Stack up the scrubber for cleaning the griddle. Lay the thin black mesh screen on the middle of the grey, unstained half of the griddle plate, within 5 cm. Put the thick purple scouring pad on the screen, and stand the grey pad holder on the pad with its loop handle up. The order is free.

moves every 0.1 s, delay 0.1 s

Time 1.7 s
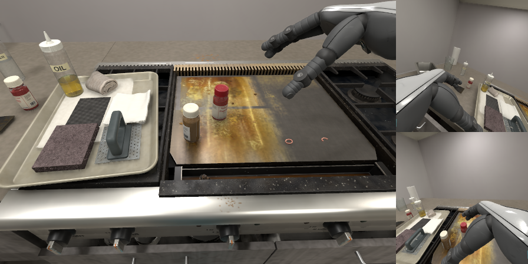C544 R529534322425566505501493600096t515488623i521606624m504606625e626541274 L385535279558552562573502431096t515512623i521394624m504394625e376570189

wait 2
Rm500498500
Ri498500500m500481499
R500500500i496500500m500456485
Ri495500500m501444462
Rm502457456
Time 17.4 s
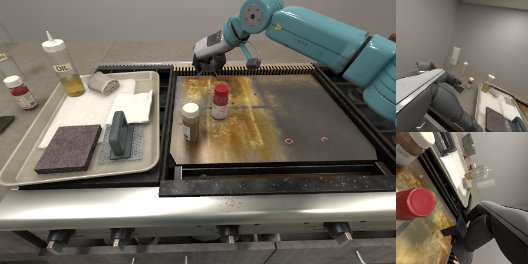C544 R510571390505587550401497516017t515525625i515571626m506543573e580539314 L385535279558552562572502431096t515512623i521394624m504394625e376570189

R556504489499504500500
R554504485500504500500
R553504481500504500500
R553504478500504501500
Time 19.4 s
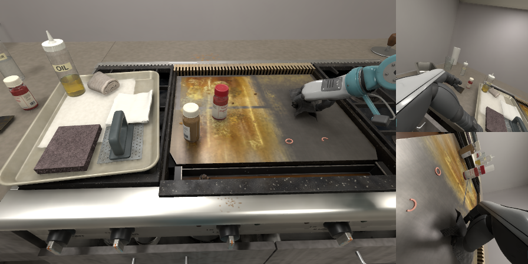C544 R577589368511587548405495532017t515525625i515571626m506543573e625542276 L385535279558552562573502431096t515512623i521394624m504394625e376570189

Rt500499500i500501500m500500501
Rt498487502i500513500m499504512
Rt502463497i502538493m498526535
Rt505450488i502546487m496564539
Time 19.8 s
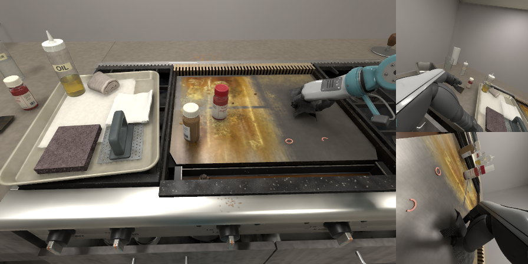C544 R577589368512587548405495532019t515524625i515573626m506543574e625542276 L385535279558552562573502431096t515512623i521394624m504394625e376570189

Rt502456484i503542482m498579522 L500500500
Rt498471484i503524487m500560503
Rt497486489i505512492
Rm501512495
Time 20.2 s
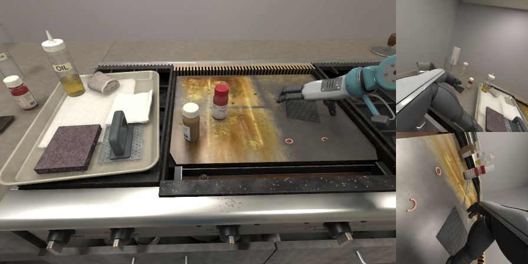C544 R576589368512587548405495532096t516470612i518625610m503618613e625542276 L385535279558552562572502431096t515512623i521394624m504394625e376570189

hold
hold
hold
hold
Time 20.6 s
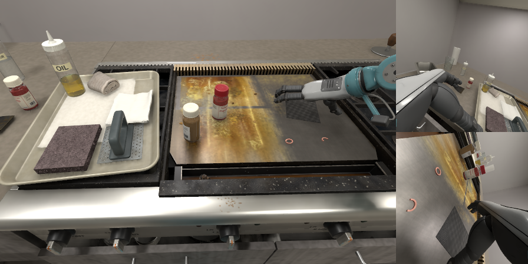C544 R577589368512587548405495532096t515464607i521629607m504630609e625542276 L385535279558552562573502431096t515512623i521394624m504394625e376570189

hold
hold
hold
hold
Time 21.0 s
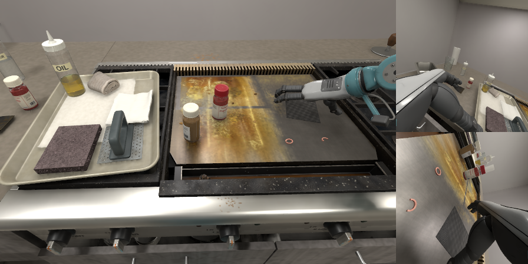C544 R577589368512587548405495532096t515464607i521630607m504630608e625542276 L385535279558552562573502431096t515512623i521394624m504394625e376570189

hold
hold
hold
hold
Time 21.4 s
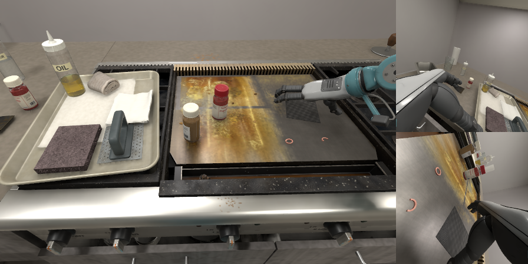C544 R577589368512587548405495532096t515464607i521630607m504630608e625542276 L385535279558552562572502431096t515512623i521394624m504394625e376570189

hold
hold
hold
hold
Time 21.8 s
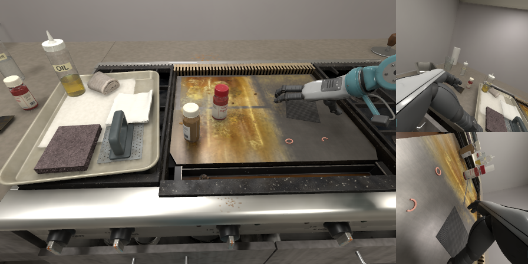C544 R577589368512587548405495532096t515464607i521630607m504630608e625542276 L385535279558552562572502431096t515512623i521394624m504394625e376570189

R499486497t500505505i500495505m500495505
R497473492t500512509i500489509m500489509
R486464485500499501500t500512510i500488510m500488510
R474463480500498501500t500510507i500487509m500487509
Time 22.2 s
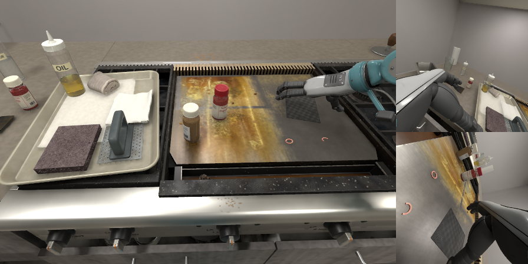C544 R576584367512587548405495532096t515468611i521625611m504626613e626541275 L385535279558552562573502431096t515512623i521394624m504394625e376570189

R464466478499497500500i500494504m500495504
R459472477498496500500t500504502i500494504m500494504
R456474476498496500500t500503502i500497502m500497502e493492514
R455475476499496500500i500499500m500498500e491492516
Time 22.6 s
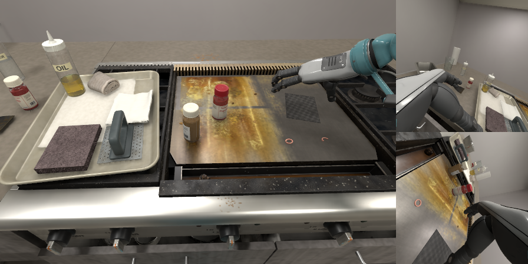C544 R562570358509588547404495528096t515479618i521614619m504615621e625539276 L385535279558552562573502431096t515512623i521394624m504394625e376570189

R454476477499496500500t500502499i500493502m500496501
R452480478498496500500t500496497i500499500m500499500
R450482480498496500500t500503501i500501500m500501500
R449485480498495500500t500510504i500499500m500499500
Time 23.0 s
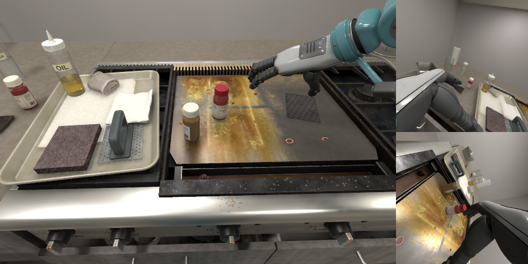C544 R543560348507588546403496523096t515481619i521609622m504611622e620536284 L385535279558552562573502431096t515512623i521394624m504394625e376570189

R448487482498495501500t500519506i500493502m500496500
R449490484498496501500t501520505i499489503m500494501
R457493488499496500500t500493498i500504499m500502500e467505529
R467496492500497500500e465529528
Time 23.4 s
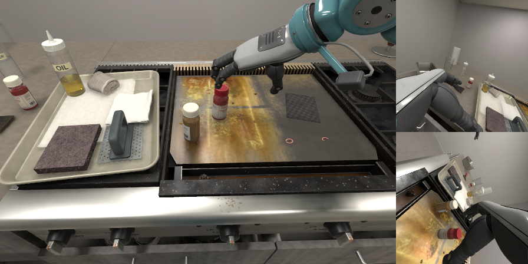C544 R521555341504590544402496517096t515496624i521604623m504608622e609533297 L385535279558552563573502431096t515512623i521394624m504394625e376570189

R475498494499498500500t500485496e460544526
R477499495499498500500e458541522
R468498493499497500500e450534520
R456498490499497500500e437529519
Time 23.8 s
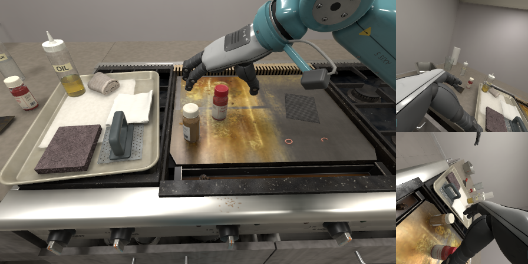C545 R509554338503590543401496513096t515483620i521611621m504612622e592547308 L385535279558552562573502431096t515512623i521394624m504394625e376570189

R447498489499496500500e432522516
R444499489499495500500e436512510
R444500489499495500500e443504505
R444500490499496500500
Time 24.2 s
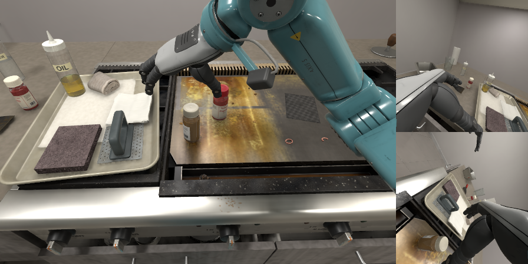C544 R492553334500591541400496509096t515482620i521612621m504612622e566556315 L385535279558552562573502431096t515512623i521394624m504394625e376570189

R443502490499496501500
R444502490499495501500
R444502491499495501500
R444502491499495501500
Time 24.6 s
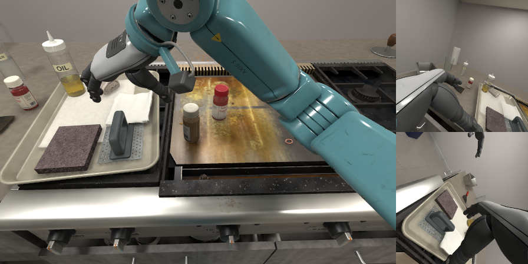C544 R468554330498592539400497503096t515482620i521612621m504612622e546554315 L385535279558552563573502431096t515512623i521394624m504394625e376570189

R444503490499495501500e462483491
R444504490499495500500e468474492
R450513491499496501500e476474493
R459526493499497501500e484483494
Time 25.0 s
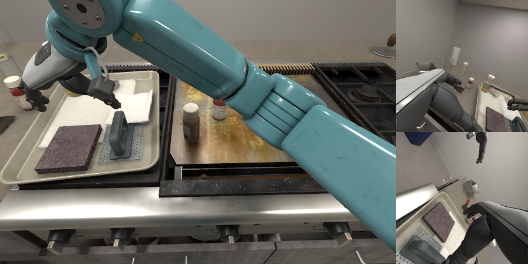C544 R445555326496593537400497496096t515482620i521612621m504612622e529547311 L385535279558552563573502431096t515512623i521394624m504394625e376570189

R472532496e490496496
R483530497
R492521498
R497509499500499501500
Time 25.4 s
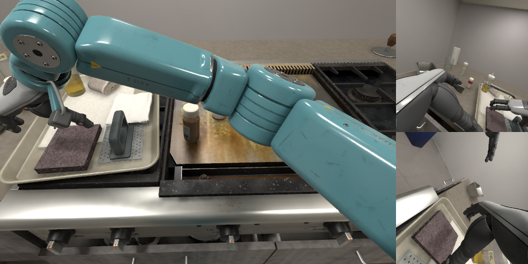C544 R429565323495593536400497493096t515482620i521612621m504612622e523543309 L385535279558552562573502431096t515512623i521394624m504394625e376570189

hold
hold
hold
hold
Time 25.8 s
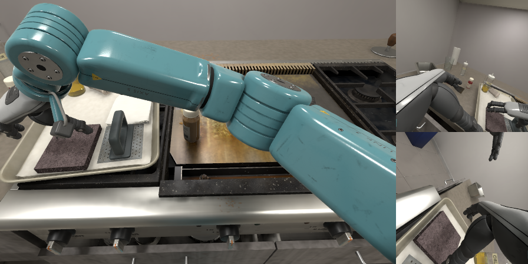C544 R428568323494593536400496492096t515482620i521612621m504612622e523545309 L385535279558552563573502431096t515512623i521394624m504394625e376570189

hold
hold
hold
hold
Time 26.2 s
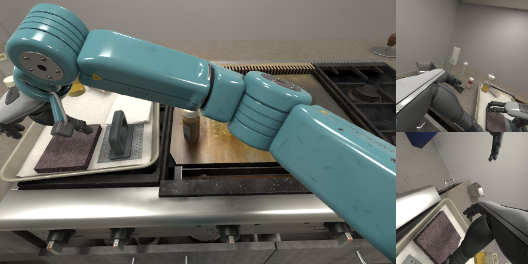C544 R428568323493593536400496492096t515482620i521612621m504612622e523545309 L385535279558552562572502431096t515512623i521394624m504394625e376570189

hold
hold
hold
hold
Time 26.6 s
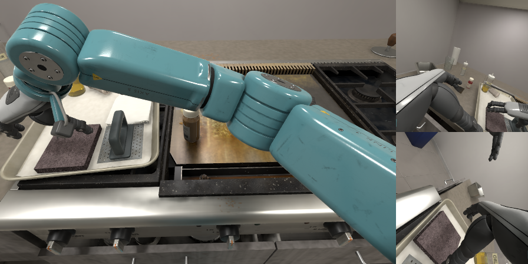C544 R428568323493593536400496492096t515482620i521612621m504612622e523545309 L385535279558552562573502431096t515512623i521394624m504394625e376570189

hold
hold
R500502501
R500511505e502501501
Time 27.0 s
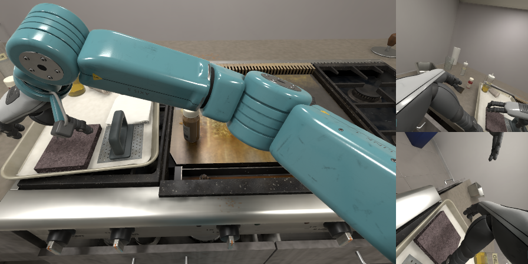C544 R428568323493593536400496492096t515482620i521612621m504612622e523545309 L385535279558552562573502431096t515512623i521394624m504394625e376570189

R499522509e504502501
R499526510499501500500e504505501
R499525507e503507501
R500522504e502510500
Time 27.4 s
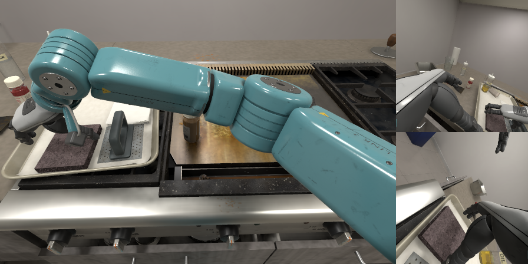C544 R427577326494593535400496493096t515482620i521612621m504612622e524546309 L385535279558552562572502431096t515512623i521394624m504394625e376570189

R500519502
R500511500
R500505500
hold
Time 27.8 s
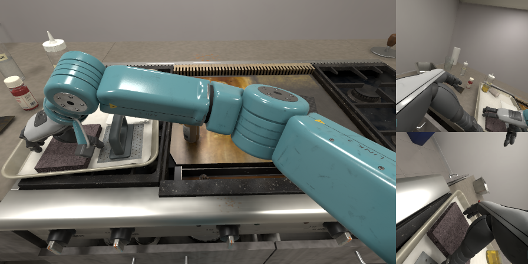C544 R427584327494593535400496493096t515482620i521612621m504612622e525550309 L385535279558552562573502431096t515512623i521394624m504394625e376570189

hold
hold
Rt500506503i500495503m500495503
Rt500511504i500490504m500489503
Rt500512504i500488504m500488503
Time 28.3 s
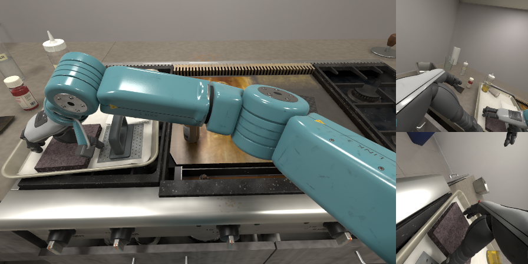C544 R427584327494593535400496493096t515484621i521610622m504610623e525550309 L385535279558552562572502431096t515512623i521394624m504394625e376570189

Rt500511502i500489502m500489501
R500500500i500492501m500494500
Ri500493501m500495500
Rt501503500m500496500
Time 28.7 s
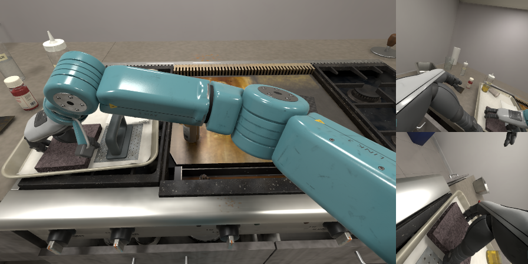C544 R427583327494593535400496493090t514493624i521598625m504598625e525550309 L385535279558552562572502431096t515512623i521394624m504394625e376570189

Rt501504501i500499500m500499500
Rt501509501i500496500m500498500
Rt501514502i500493501m500497500
Rt501517502i500490501m500495500
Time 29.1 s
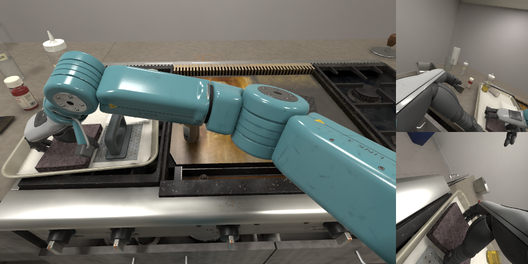C544 R427583327494593535400496493084t514496624i521595625m504595625e525550309 L385535279558552562572502431096t515512623i521394624m504394625e376570189

Rt502515501i500491501m500495500
Rt502511501
Rt502507500i500496500
Rt502504500i500498500
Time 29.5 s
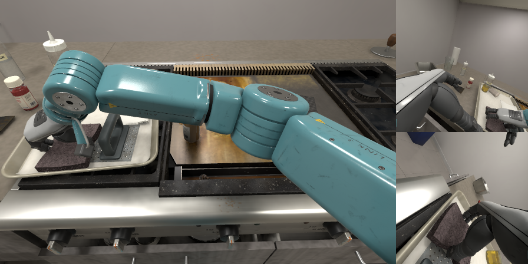C544 R427583327494593535400497493071t513505625i521589626m504591625e525550309 L385535279558552562572502431096t515512623i521394624m504394625e376570189

Rt502502500i500499500m500499500
Rt502501500
R500500500t502500500i500499500
R501493500i500499500
R502484499t502501500i500499500
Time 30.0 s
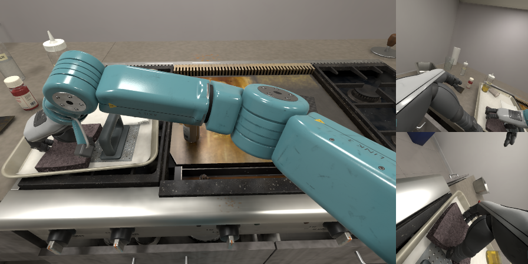C544 R427583327494593535400497493073t513503624i521590626m504591625e525550309 L385535279558552562573502431096t515512623i521394624m504394625e376570189

R502476499i500499500
R502473499t500501500
R502476499
R502482499
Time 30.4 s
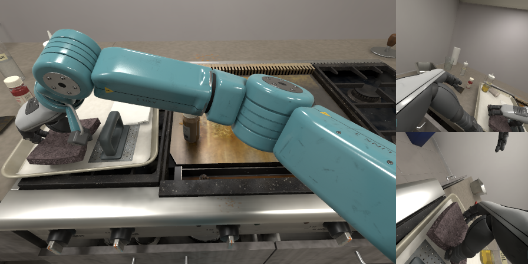C544 R428576327494593535400496493075t515501624i521592626m504591625e525545310 L385535279558552562572502431096t515512623i521394624m504394625e376570189

R501490499
Rm500501500
hold
Ri500498500
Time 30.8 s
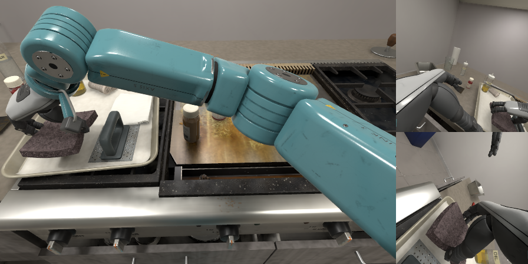C544 R429570326494593535400496493076t515500624i521592626m504591625e525543310 L385535279558552562572502431096t515512623i521394624m504394625e376570189

hold
R504494502
R511484506500501500500
R520472510e516483508
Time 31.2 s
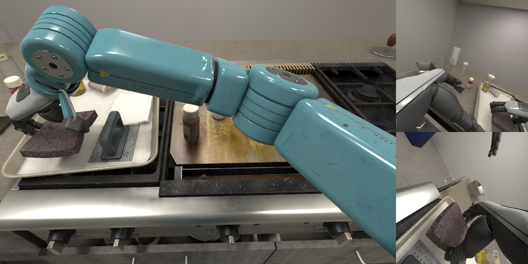C544 R429569326494594535400496493077t515500624i521593625m504592625e525542310 L385535279558552562573502431096t515512623i521394624m504394625e376570189

R526464513500502500500
R534463516500503500500
R541467516500503500500
R547475516500503499500
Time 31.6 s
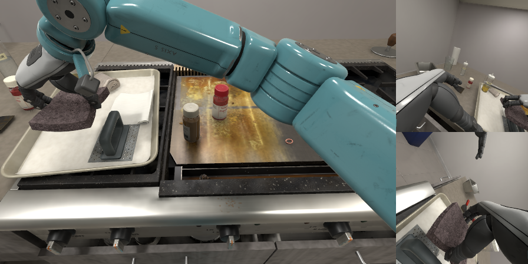C544 R440555331495593535400496496077t515500624i521593625m504592625e533535313 L385535279558552563572502431096t515512623i521394624m504394625e376570189

R551482516500503499500
R553488515500504500500
R554492514500504500500
R554494514500504499500
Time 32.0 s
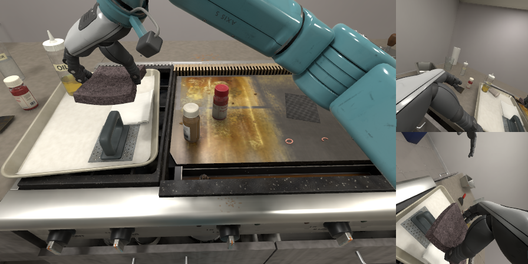C544 R461547338496593536400496500077t515500624i521593625m504592625e551533317 L385535279558552562572502431096t515512623i521394624m504394625e376570189

R554495514500503499500
R554497514499503499500
R555499513499504500500
R555500513500504500500
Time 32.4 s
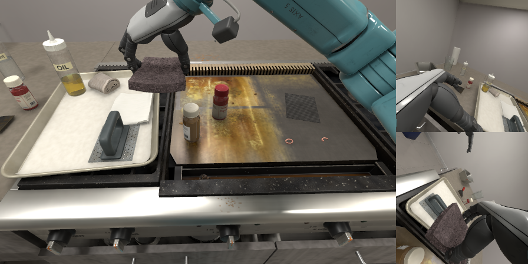C544 R483545343498593536400496505077t515500624i521593625m504592625e569536316 L385535279558552562572502431096t515512623i521394624m504394625e376570189

R555501513500504499500
R554503514500504499500e541503485
R554504514500504499500
R554506514500504500500
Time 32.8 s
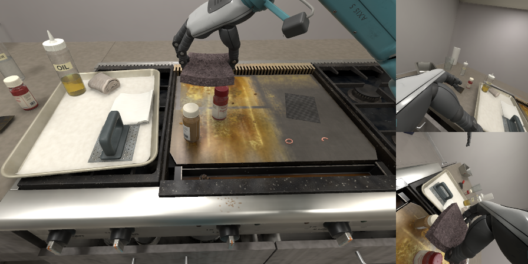C544 R504545348500593536401496510077t515500624i521593625m504592625e587538311 L385535279558552562572502431096t515512623i521394624m504394625e376570189

R554508514499504500500
R553511514499503500500
R552513515500503499500
R552516515500504499500
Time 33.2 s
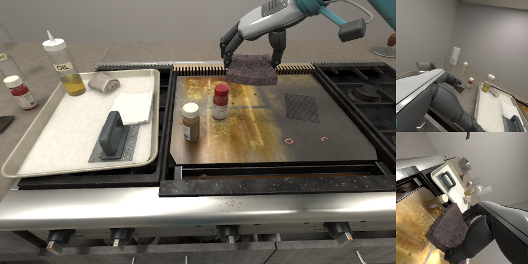C544 R529549354502593536401496516077t515500624i521593625m504592625e603541302 L385535279558552562572502431096t515512623i521394624m504394625e376570189

R551519515500504500500
R549524515500504500500
R546528515500503499500
R544531515500503499500
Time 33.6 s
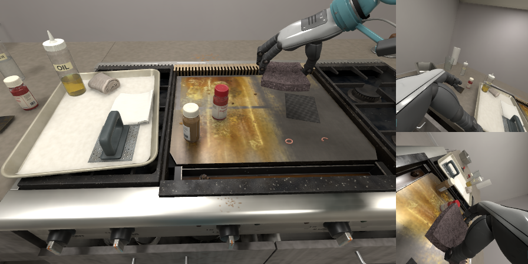C544 R548555360504593536402496520077t515500624i521593625m504592625e613544293 L385535279558552562572502431096t515512623i521394624m504394625e376570189

R544532515500503499500
R541532514500503500500
R536530513500503500500
R528530513
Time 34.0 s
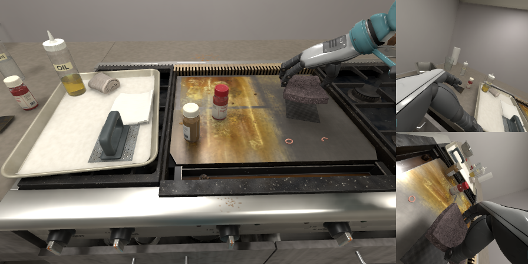C544 R569570367506593535403496525077t515500624i521593625m504592625e619546285 L385535279558552562572502431096t515512623i521394624m504394625e376570189

R520530512500502499500
R512529510
R505524507
R501519505501500500500
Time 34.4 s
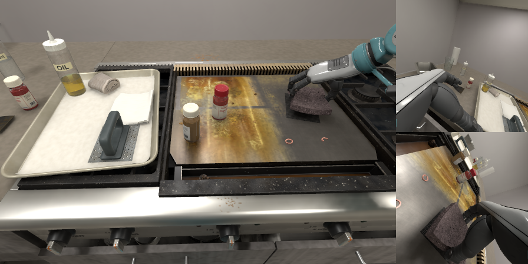C544 R578582371507593535404497527077t515500624i521593625m504592625e619549284 L385535279558552562572502431096t515512623i521394624m504394625e376570189

R500516502
R500511501
R500506500
Rm500499500
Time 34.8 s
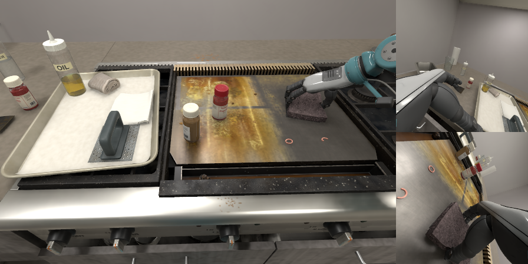C544 R578589373507593536404497527078t515500624i521593625m504592625e619551284 L385535279558552562572502431096t515512623i521394624m504394625e376570189

R500501500
Ri500498500
hold
Rt500498500i500503500m500504500
Rt500490498i500511498m500512499
Rt500485497i500515497m500517498
Rt501487497i500514497m500516498
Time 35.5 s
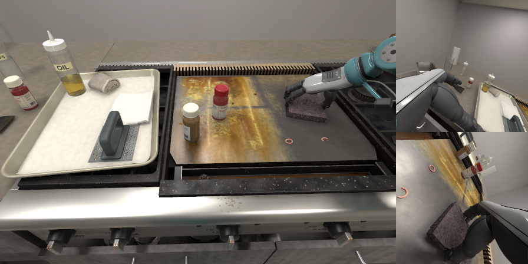C544 R578589373507593536404497527086t515496624i521597625m504596625e619551284 L385535279558552562573502431096t515512623i521394624m504394625e376570189

Ri500508498m500509499
Ri500502499
Rt500499500m500499500
Rm500499500
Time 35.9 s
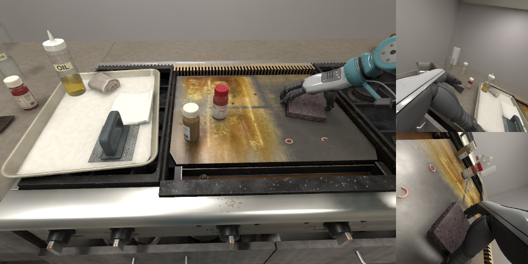C544 R578590373507593536404497527096t515483621i521610622m504611623e619551284 L385535279558552562573502431096t515512623i521394624m504394625e376570189

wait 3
R500498499
R500487496
R499474493
R499470491
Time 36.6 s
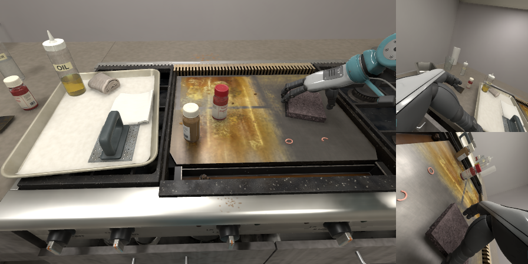C545 R578588372507593536404497527096t515483621i521610622m504610623e619550284 L385535279558552562572502431096t515512623i521394624m504394625e376570189

R499473492e504488496
R499485495
R500494498
hold
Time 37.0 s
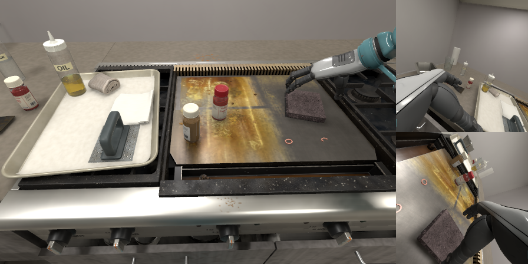C544 R578577369507593536404497527096t515483621i521610622m504610623e621546283 L385535279558552563572502431096t515512623i521394624m504394625e376570189

hold
hold
R490495494500499500500t500507503i500496503m500494502
R478490488500497501500t500513503i500491504m500489502
R468484481500496501500t500513503i500489503m500488502
